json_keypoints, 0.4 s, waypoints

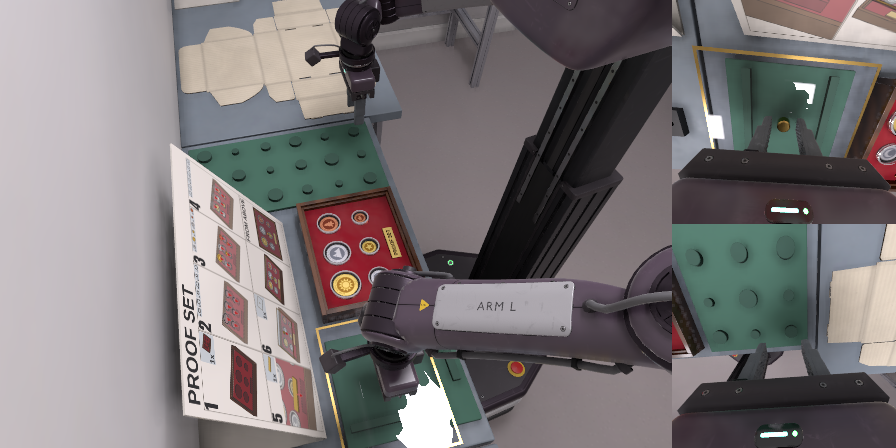R 223 -297 90, 0 0 -100, -15 -99 0, 49. L 399 242 39, 0 0 -100, -15 -99 0, 34. Base. Camera 562 462 822, -21 -55 -81, -93 37 -1
{"right": {"points": [223.4, -297.3, 209.8, 228.3, -263.0, 89.9, 218.0, -331.4, 89.8]}, "left": {"points": [398.7, 242.0, 159.4, 394.7, 214.9, 39.4, 402.8, 268.8, 39.3]}, "base": [0.0, 0.0, 0.000]}

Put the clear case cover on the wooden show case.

{"right": {"points": [223.0, -297.2, 209.9, 228.1, -262.7, 90.0, 217.8, -331.1, 89.9]}, "left": {"points": [398.6, 242.1, 156.5, 396.8, 228.3, 36.6, 400.8, 255.5, 36.5]}, "base": [0.0, 0.1, 0.000]}
